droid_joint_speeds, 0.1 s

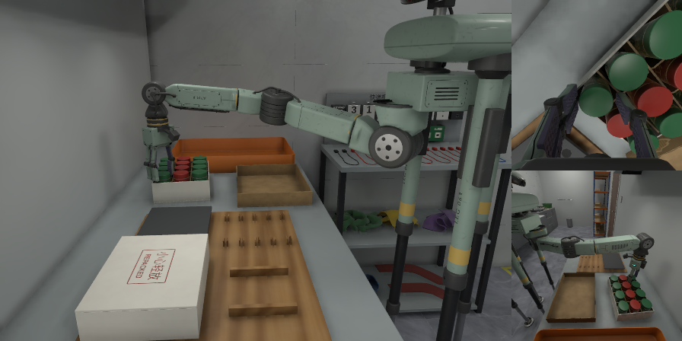R joints 42 102 -93 45 -80 96 -136, 872 -220 93, 0 0 -100, -65 -76 0, 57. Torso joints 585. Base. Camera 635 896 440, -5 -95 -30, -100 6 -1

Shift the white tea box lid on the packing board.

[-0.01, 0.17, 0.10, 0.28, 0.10, 0.14, 0.15, 0.67, -0.001, 0.000, 0.000, 0.00]
